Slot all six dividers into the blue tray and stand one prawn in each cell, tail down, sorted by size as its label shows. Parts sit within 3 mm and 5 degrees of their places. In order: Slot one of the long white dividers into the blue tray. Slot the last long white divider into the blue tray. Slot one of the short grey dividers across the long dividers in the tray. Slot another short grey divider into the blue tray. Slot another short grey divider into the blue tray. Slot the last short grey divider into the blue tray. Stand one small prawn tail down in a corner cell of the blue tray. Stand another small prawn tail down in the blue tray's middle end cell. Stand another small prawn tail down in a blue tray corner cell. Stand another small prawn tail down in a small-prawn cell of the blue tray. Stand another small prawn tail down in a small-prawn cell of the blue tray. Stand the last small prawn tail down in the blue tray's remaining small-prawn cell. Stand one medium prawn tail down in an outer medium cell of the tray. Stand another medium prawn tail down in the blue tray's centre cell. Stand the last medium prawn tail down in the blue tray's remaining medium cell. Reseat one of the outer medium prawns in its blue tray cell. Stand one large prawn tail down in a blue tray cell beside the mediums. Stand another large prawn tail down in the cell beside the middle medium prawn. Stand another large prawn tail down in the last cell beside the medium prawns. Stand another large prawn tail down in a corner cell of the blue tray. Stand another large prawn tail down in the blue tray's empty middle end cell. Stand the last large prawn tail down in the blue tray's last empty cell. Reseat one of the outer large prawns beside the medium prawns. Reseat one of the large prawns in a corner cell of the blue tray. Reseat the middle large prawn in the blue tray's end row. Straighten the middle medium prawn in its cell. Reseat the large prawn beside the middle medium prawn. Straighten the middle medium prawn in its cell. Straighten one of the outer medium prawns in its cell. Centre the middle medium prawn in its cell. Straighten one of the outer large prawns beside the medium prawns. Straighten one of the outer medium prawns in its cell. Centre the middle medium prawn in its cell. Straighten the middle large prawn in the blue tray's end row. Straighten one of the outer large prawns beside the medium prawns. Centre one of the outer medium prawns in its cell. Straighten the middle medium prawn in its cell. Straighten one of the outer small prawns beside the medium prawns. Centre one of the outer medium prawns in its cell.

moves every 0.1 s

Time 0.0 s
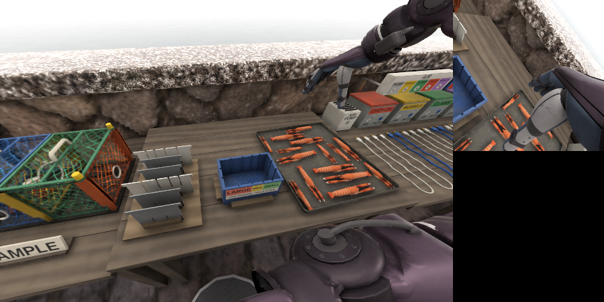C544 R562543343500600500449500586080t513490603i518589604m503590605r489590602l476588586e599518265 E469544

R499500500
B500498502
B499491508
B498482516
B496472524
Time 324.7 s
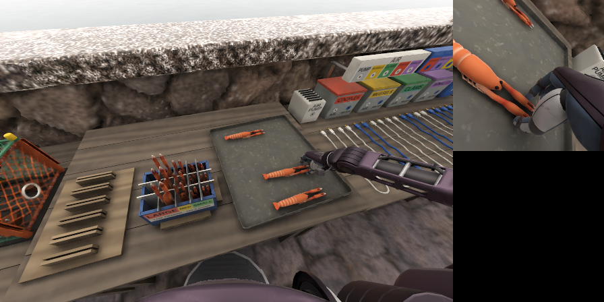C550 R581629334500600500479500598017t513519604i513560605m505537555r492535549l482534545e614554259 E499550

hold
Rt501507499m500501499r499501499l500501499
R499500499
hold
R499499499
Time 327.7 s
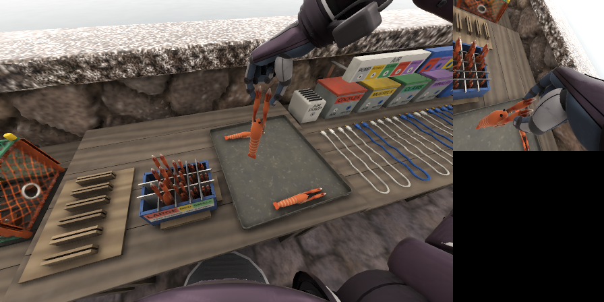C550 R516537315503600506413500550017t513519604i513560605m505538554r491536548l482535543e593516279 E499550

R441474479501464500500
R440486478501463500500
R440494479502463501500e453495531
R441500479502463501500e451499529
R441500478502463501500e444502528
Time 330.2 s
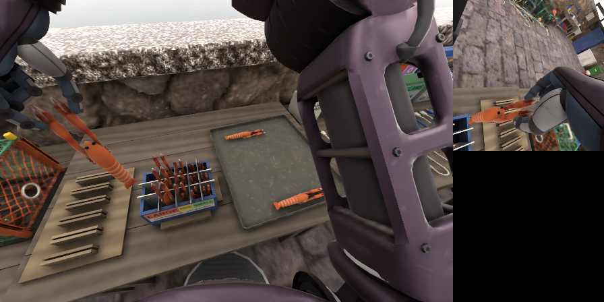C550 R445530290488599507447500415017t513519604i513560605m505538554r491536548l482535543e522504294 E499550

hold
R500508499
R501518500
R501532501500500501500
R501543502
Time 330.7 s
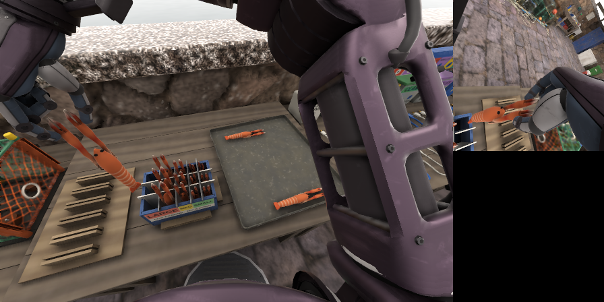C550 R446537290488599507447500415017t513519604i513560605m505538554r491536548l482535543e524507297 E499550

R501549502
R501548502499500501500
R501539501e507525516
R501527500500500501500e504522513
R500513499e502514507
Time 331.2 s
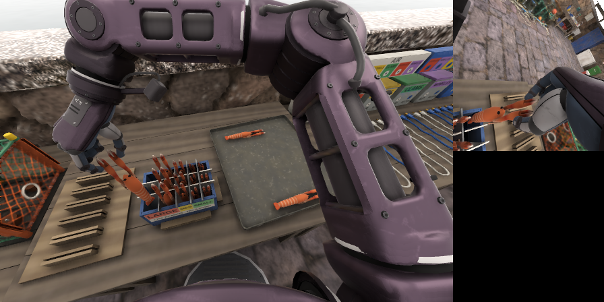C550 R446558291486599506447498415017t513519604i513560605m505538554r491536548l482535543e528519304 E499550

hold
hold
hold
hold
hold
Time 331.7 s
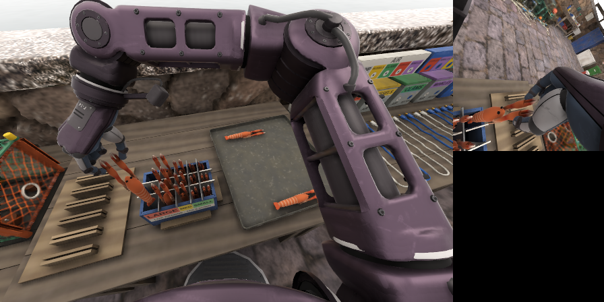C550 R446558291486599507447498415017t513519604i513560605m505538554r491536548l482535543e528520305 E499550

R499506499
R499514499t502507499i500493499
R500525499500500501500
R500534499501500501500e503523510
R500539499501500501500
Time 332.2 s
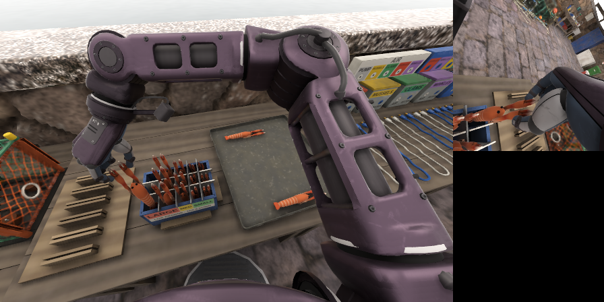C550 R446567291485599507448498415017t515519605i512560605m505538554r491536548l482535543e528525308 E499550

R500540499501500501500
R500537499t499507499e502529508
R500533498
R500524499
R500514499
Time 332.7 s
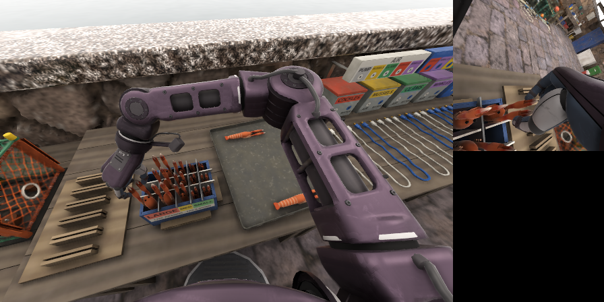C550 R446585291484598508448498415017t514519605i512560605m505538554r491536548l482535543e529538311 E499550

R499506499
hold
hold
hold
R500498499500500500500
R501496499
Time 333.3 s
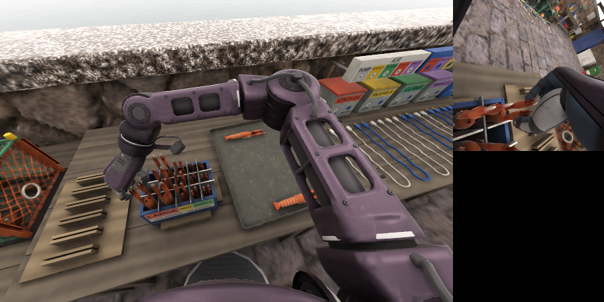C550 R446586291484598508448498415017t513519605i512560605m505538554r491536548l482535543e529539311 E499550

R501496499
R500498499
R500502499
R500505499
R500504499
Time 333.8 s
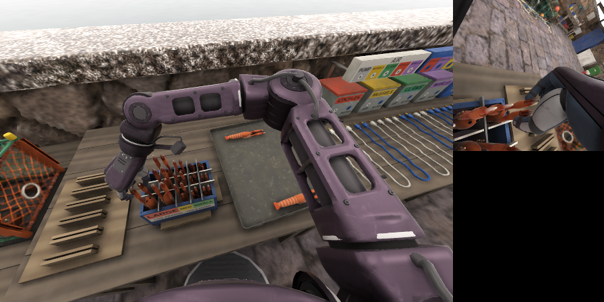C550 R446586291484598508448498415017t513519605i512560605m505538554r491536548l482535543e529539311 E499550

hold
hold
R499499499
R499496499
Rt500507498
R500498499
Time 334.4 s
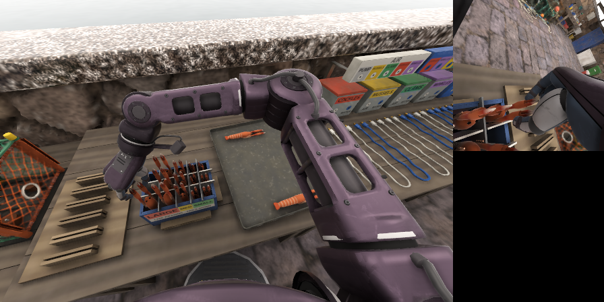C550 R446585291484598508448498415017t513519605i512560605m505538554r491536548l482535543e529538311 E499550

R501502499
R501505499
R500505499
hold
hold
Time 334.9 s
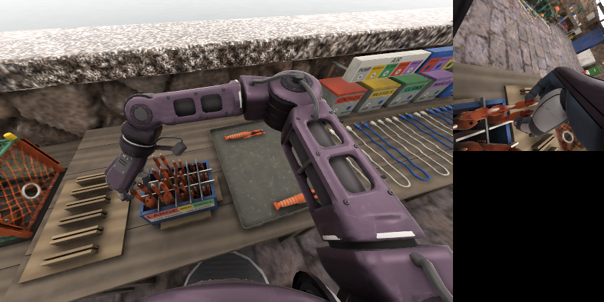C550 R447586291484598508447498415017t512519604i512560605m505538554r491536548l482535543e529539311 E499550

R496502501
R493502503t500505499i501495499
R493502503t500502500i500498500
Rt500499500i500501500
Rt501497500i500503500
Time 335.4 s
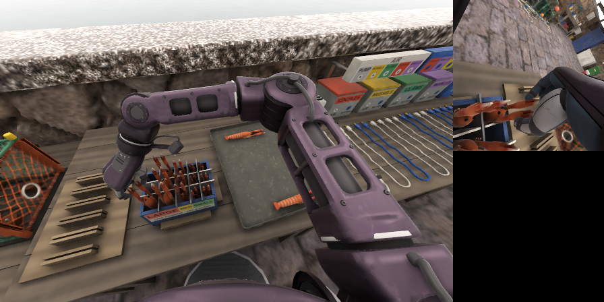C550 R445586292484598508448498415018t512518604i512561605m505538554r491536548l482535543e528540311 E499550

Rt500495500i500505500
R500500499t500494500i500505500m500500502r500498502l500500502
Rt500496500m500497505r500498503l500499503
Rt501498500m500499506r501498503l500499502
R500499499m500500505r500500505l501498503
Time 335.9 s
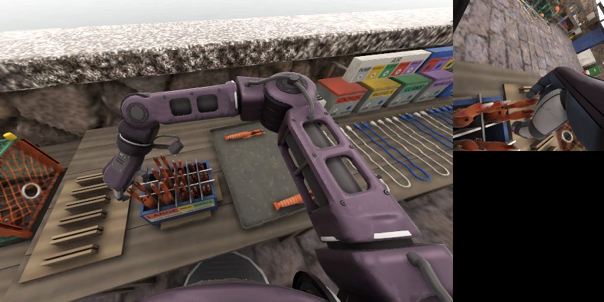C550 R445586292484598508448498415026t512512604i512567605m505536558r491533551l482534546e528540311 E499550

R500493499m500500506r500501503
R499484500m499501506r500501503l501499502
R498473500i501500500m500501502l500500502e499485497
R496467501r500500501e497480495
R495470501m500500498
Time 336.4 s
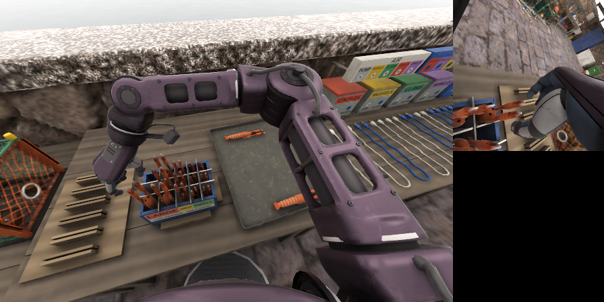C550 R444577292484598508448498415027t513512604i513567605m505537564r492534555l482532549e527535310 E499550

R493477502
R495487502
hold
hold
hold
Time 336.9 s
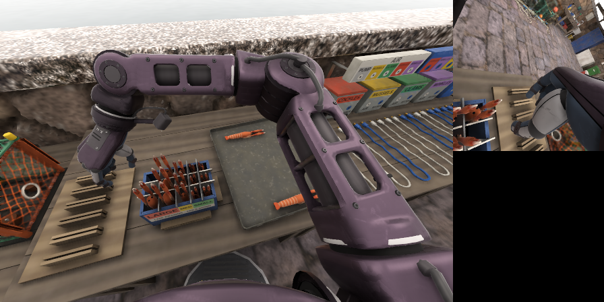C550 R443571293484598508448498415027t513512604i513567605m505537562r492534555l482532550e525532309 E499550

hold
hold
hold
R503505498499499497500
R507510497497498493500
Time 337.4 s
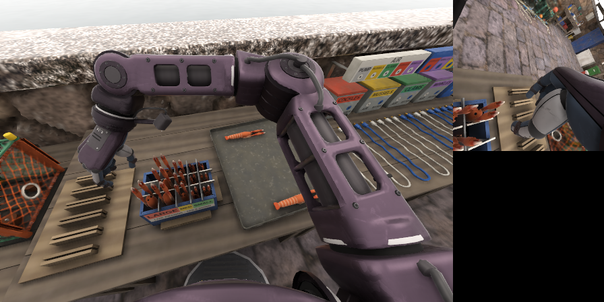C550 R443572293485599507448498415027t513512604i513567605m505537562r492534555l482532550e525532309 E499550

R511516495495496489500
R512520495494496487500
R509523496496497490500
R504522498e497508501
R501520499
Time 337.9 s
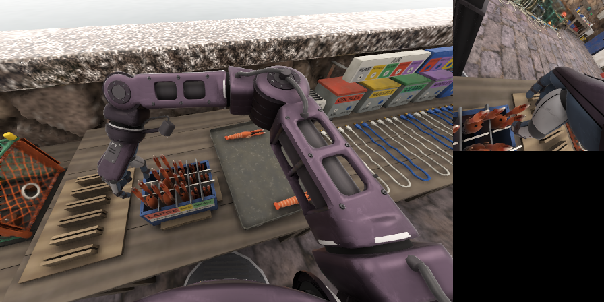C550 R448581291500600500452500412027t513512604i513567605m505537562r492534555l482532550e523537309 E499550

R500517499
R499510499
R499504499
hold
Rt500505500i500495500
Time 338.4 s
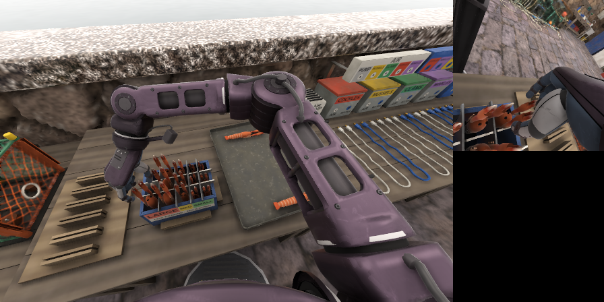C550 R448586291500600500452500412027t513512604i513566605m505537561r492534555l482532550e522539310 E499550

hold
Rt500505500i500495500
Rt500504500i500495500
Ri500495500
Rt500503500i500497500
Rt500503501i499500500
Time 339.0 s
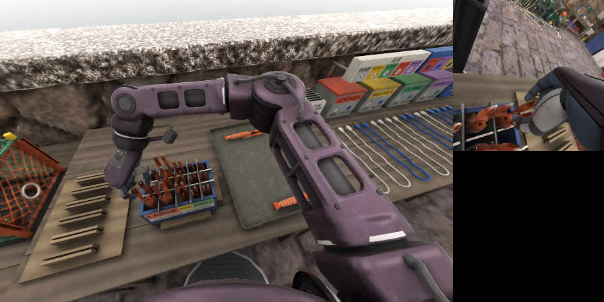C550 R448586291500600500452500412017t513519604i513560606m505536561r492534555l482532550e522539310 E499550

Rt500499500i500497499
Rt500504499i500492498m501500500r500500499
Rt500506498i501490498m500500497r500500497l501500498
Rt500507499
Rm500500497l501500498
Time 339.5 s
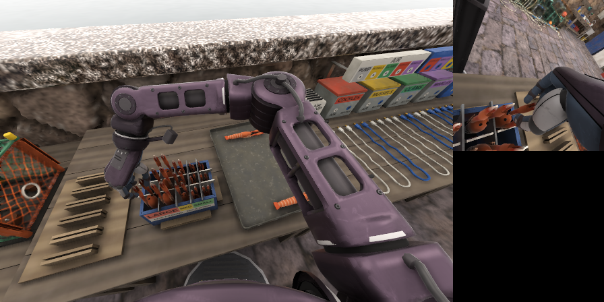C550 R448586291500600500452500412009t513523603i513554604m505536559r492534553l482532548e522539310 E499550

Rm500500497r500500498l500500498
Rt500499500i500499500r500500498
Rt500499500m500500499r500501498l500501499
Rt499500500i500499500m500500501
Rt500501500
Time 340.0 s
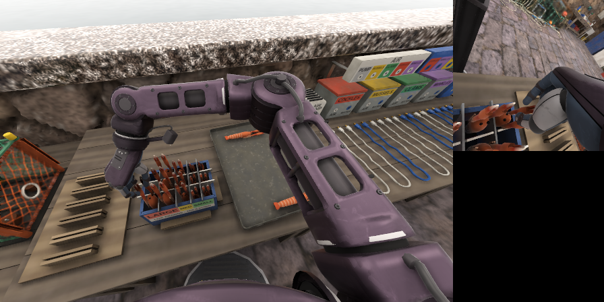C550 R448586291500600500452500412007t513525603i514552604m505536556r492535551l482533546e522539310 E499550

hold
Rt500497501i499503501m500500502r500500501l500500501
Rt500491501i499510501m500501503r500500502l500500502
R500499499t500488501i499514501m500501503l500500503
Rt500490500i500511500m500501503r500500502
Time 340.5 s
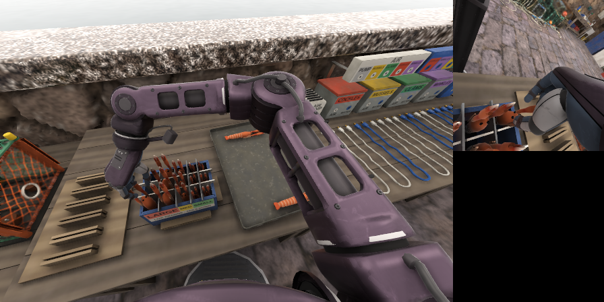C550 R448586291500600500452500412018t513518604i513560605m506537559r492535552l482533548e522539310 E499550

Ri500506500
Rm500499502r500500502l500500501
hold
R500499499
R500492499r500499501
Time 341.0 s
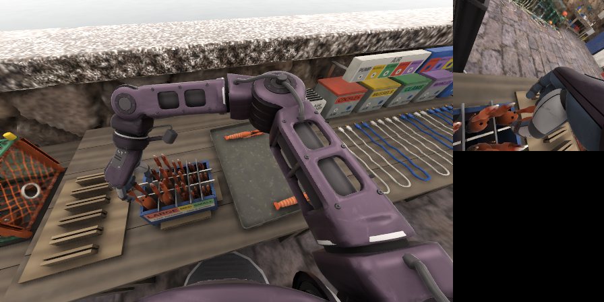C550 R448585291500600500452500412026t513512604i513566605m506536562r492535555l482533550e522539310 E499550

R499483499
R498473500
R497468500e496482495
R495470502e494482494
R494477502
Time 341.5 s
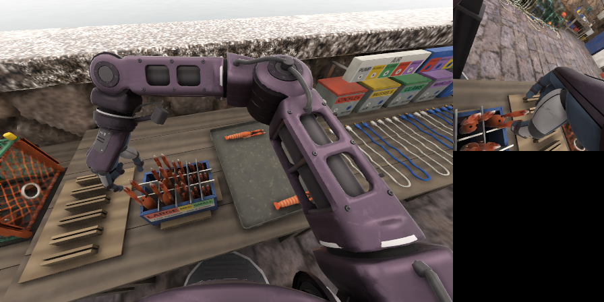C550 R447572292500600500452500412026t513512604i513566605m506536562r492534555l482533550e521532308 E499550

R495488502
hold
hold
hold
R496506499498502497500
R491512499496503493500
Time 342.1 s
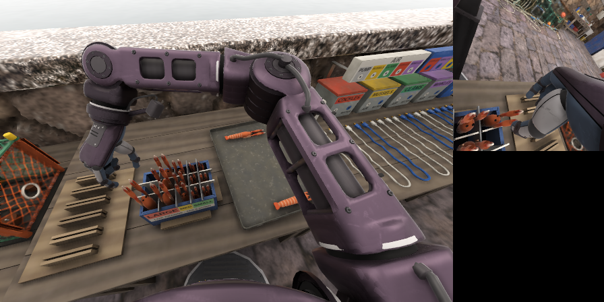C550 R445571292501600499451500413026t513512604i513566605m506536562r492534555l482533550e519532307 E499550

R486520499493505489500
R484524500492506487500e470512491
R489526500495505491500e479511494
R495524500498502496500e490511498
R500521499e499510501
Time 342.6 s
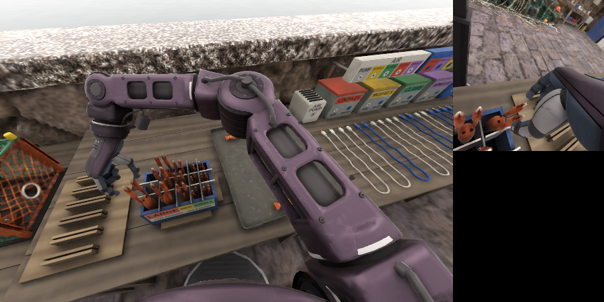C550 R441582292516598489445500416026t513512604i513566605m506536562r492534555l482533550e509538305 E499550

R501517499e498509502
R500510499
R500504499
hold
Rt500505500i500495500
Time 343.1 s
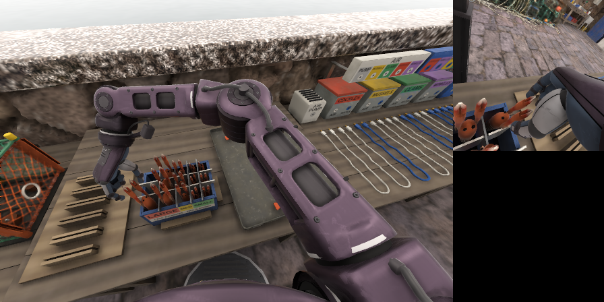C550 R441587292516598489445500416026t513512604i513566605m506536562r492534555l482533550e509540305 E499550

hold
Rt500505500i500495500
Rt500504500i500495500
Rt500504500i500495500
Rt500501500i500498500
Rt500505499i501495499m500500499r500500499l500500499
Rt500507499i501493499m500500497r500500497l500500498
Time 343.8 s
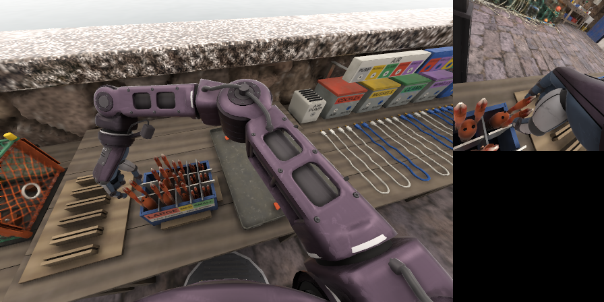C550 R441587292516598489445500416018t513517604i513560606m506536562r492534555l482533549e509540305 E499550

Rt501509498i501492498l501500498
Rm500500497r500500498l501500498
Ri501492498m500500497r500500498l501500498
Rt500508499r500500498
Rm500500497r500500498l500500498
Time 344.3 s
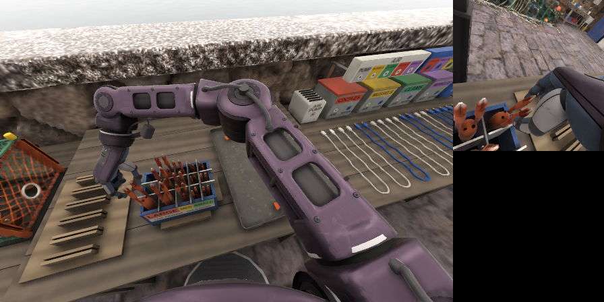C550 R441587292516598489445500416017t513518604i513559605m506536557r492534551l483533546e509540305 E499550

hold
R501498499501500501500
R505496498503500503500m500501499r500501499l500501499
R508494496504500506500
R511492495505500508500
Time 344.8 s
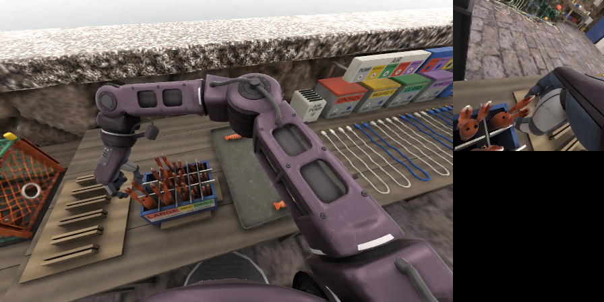C550 R443586292511599493445500416018t513518604i513559605m506537554r492534549l482534544e512539307 E499550

R512489495505500509500r499501499
R513485495506500509500
R510476496504500507500
R505465498
R500458499
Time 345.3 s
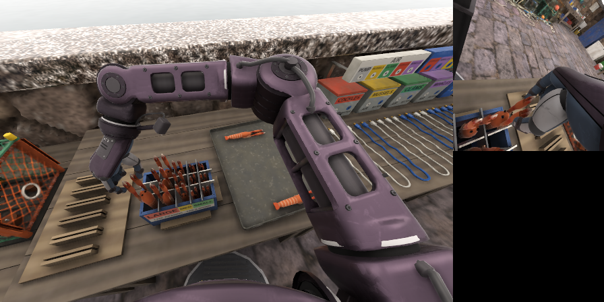C550 R447574291500600500445499416018t513518604i513559605m506537554r491535549l482534544e523532308 E499550

R499455499
R499460498e498479492
R500470498e498480492
R500482499e499486494
hold
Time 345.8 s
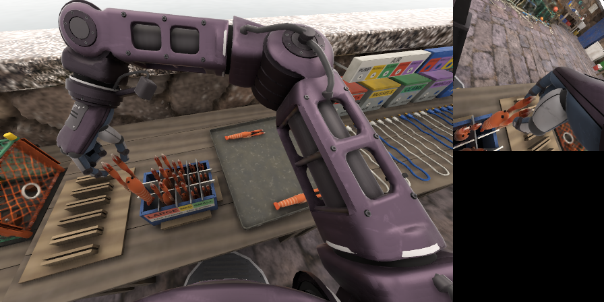C550 R447559290500600499445500416018t513518604i513559605m506537554r491535549l482534544e522523305 E499550

hold
R500500499
R500499499501500500500
hold
R499501499
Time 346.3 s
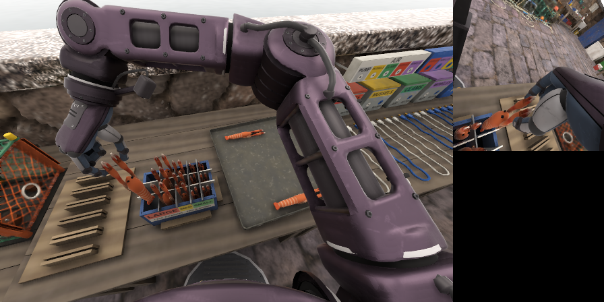C550 R447559290500600500445500416018t513518604i513559605m506537554r491535549l482534544e522522305 E499550

R499506499
R499514499499500499500
R499524500498500498500
R499533500497500498500
R498539500497500498500t501508499i500492499e496521506
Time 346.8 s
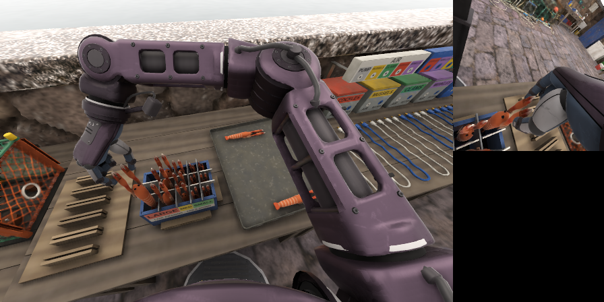C550 R446570291502600497445499416018t513518604i513559605m506537554r491535549l482534544e521528307 E499550

R499541500498500497500e496520505
R499537500498500497500e495520504
R499533499498500498500e496522504
R499524499e497522504
R499515499e499517503
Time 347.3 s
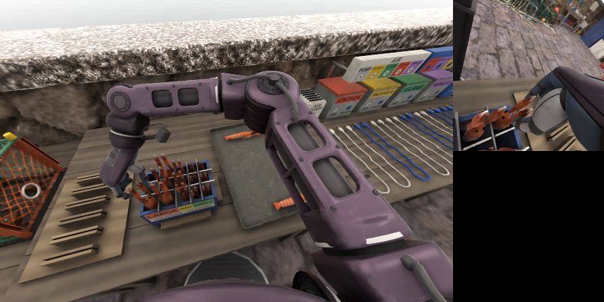C550 R446586291506600494445498416018t513518605i512559606m506537554r491535549l482534544e520539309 E499550

hold
hold
R500500499
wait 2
R499500500
R498501500t500506499i501494499
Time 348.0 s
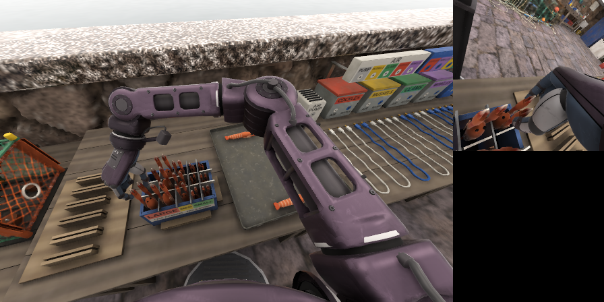C550 R446587291505600494445498416018t513518605i512559606m506537554r491535549l482534544e519541309 E499550

Rt500502500i500498500
R499500500t500499500i500501500
Rt500497500i500503500
Rt500495500i500505500
Rt500494500i501507500m500499504r500500502l500499502
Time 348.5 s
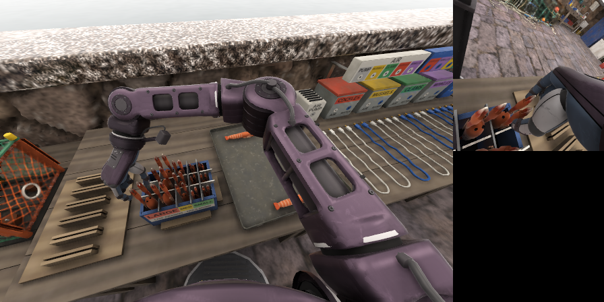C550 R445587291505600494445498416024t513514605i512564606m506537555r491535549l482534544e519541309 E499550

Rt500497500i501505500m500500505l500499503
Ri501502500m500500505r500499505
R500498499m500500504l500500502
R500492499r500499504
R500483499m500500502r500500502l500500501
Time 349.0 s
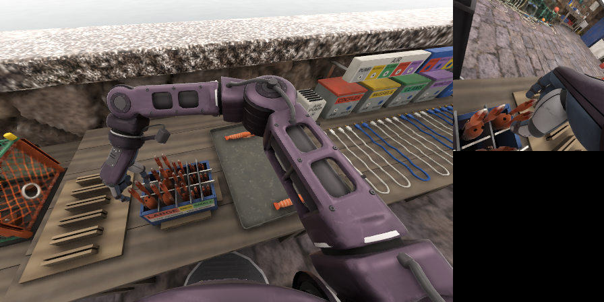C550 R445585291505600494445498416027t513512605i513567606m506537561r491534555l481534548e519540309 E499550

R499473500l500500501
R497468501
R495470502l501500501
R494477502
R495487501e494492496
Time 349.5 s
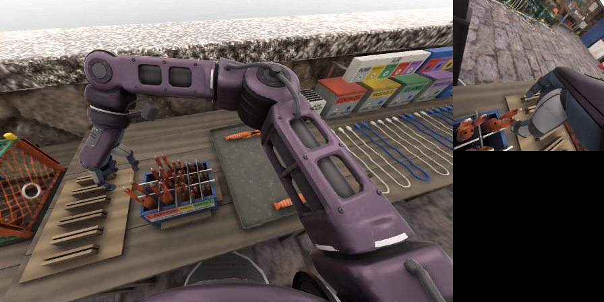C550 R444572292505600494445498416027t513512605i513567606m506537562r491534555l482533549e517535308 E499550

Re497493497
Rl500499501
hold
R500500500
R503500503500502500500t500504499i500496499
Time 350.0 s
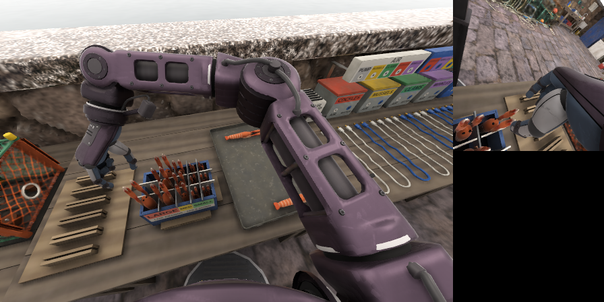C550 R443571292505600494445498416027t513512605i513567606m506537562r491534555l482533550e516533307 E499550

R509501508500506500500t500508499i500492499m500500498r500500498l500501498
R519501517501512499500t500503500i500497500m499500500r500499500l501500500
R530502528501520499500t500498500i500502500m500500501r500500501
R540502538501526500500m500500501l500500501
R545502543501529500500e561494504
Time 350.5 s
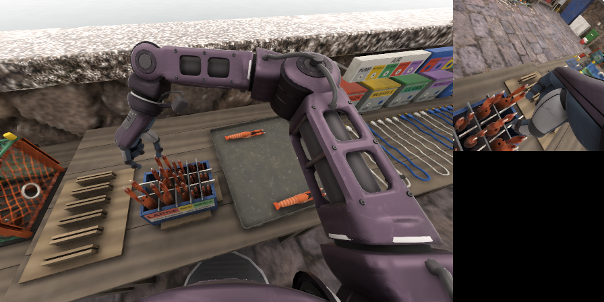C550 R456572305504600494423499437024t513514604i513565605m505537562r491534556l482533550e532532310 E499550

R547504544501530499500e559493499
R546506544502531499500e555494495
R545511543502530499500e551499493
R544517543502530499500e546502492
R543522542501529499500e540504491
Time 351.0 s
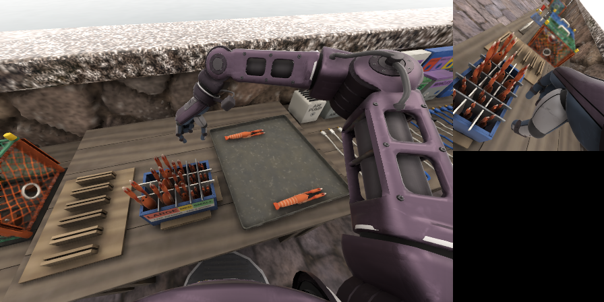C550 R479578327502600494401501484024t513514604i513565605m505537562r491534556l482533550e558531308 E499550

R542525541501528499500e534505491
R542526540502528499500e530506491
R542527540502528499500e526506491
R541527540502528499500e521506492
R541526541502528499500e516506494
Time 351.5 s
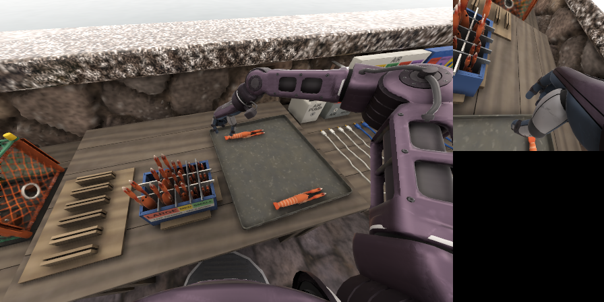C550 R500591348500600495405502532025t513514604i513565605m505537562r491534556l482533550e573534304 E499550

R541526541502529499500e513506495
R541526541502529499500e509507497
R541527540502528499500e504506499
R542527541502528499500
R542526541502528499500
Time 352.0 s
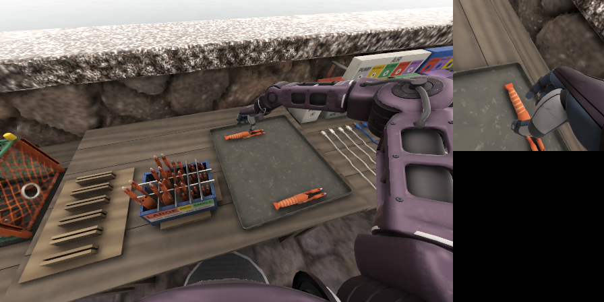C550 R522605369500600497431502573025t513514604i513565605m505537562r491534556l482533550e576538303 E499550

R541525541502528499500
R539525538501527499500e492521507
R534522534501524499500e491524507
R528518529502521499500e490523507
R522514523502517499500
